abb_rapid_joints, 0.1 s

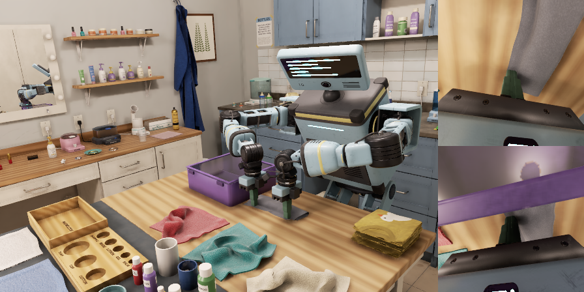R joints 123 24 -103 94 -88 78 -20, 518 -90 18, -1 0 -100, -100 0 1, 0. L joints 123 22 -103 96 91 -78 -17, 509 71 18, 1 0 -100, -100 0 -1, 0. Torso joints 367. Base. Camera 1397 818 619, -60 -75 -27, -77 64 -7
T_ROB_R: MoveAbsJ [123.2,24.1,-103.2,94.4,-87.5,78.2,-20.4], vmax, fine, tool0;
T_ROB_R: g_MoveTo 0.0;
T_ROB_L: MoveAbsJ [122.9,22.1,-102.6,95.7,90.9,-78.0,-16.7], vmax, fine, tool0;
T_ROB_L: g_MoveTo 0.0;
Set_torso [367.0];
Set_base [0.0,0.0,0.0];

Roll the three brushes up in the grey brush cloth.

T_ROB_R: MoveAbsJ [122.9,23.8,-103.2,93.3,-87.5,78.1,-21.1], vmax, fine, tool0;
T_ROB_L: MoveAbsJ [122.6,21.8,-102.6,94.6,90.9,-77.9,-17.4], vmax, fine, tool0;
Set_base [0.0,-0.2,0.0];
